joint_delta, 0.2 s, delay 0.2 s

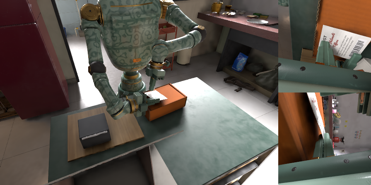R joints 45 9 -18 48 134 -104 18, 542 -52 914, -7 99 -14, -16 13 98, 0. L joints 79 14 -88 95 96 -90 22, 448 -36 920, 9 -22 -97, 99 8 7, 0. Torso joints 349. Base. Camera 1049 -343 1412, -74 29 -61, 38 93 -2

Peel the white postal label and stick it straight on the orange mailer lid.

R500500500501500500501500 L482500496491476516487500 B500500500
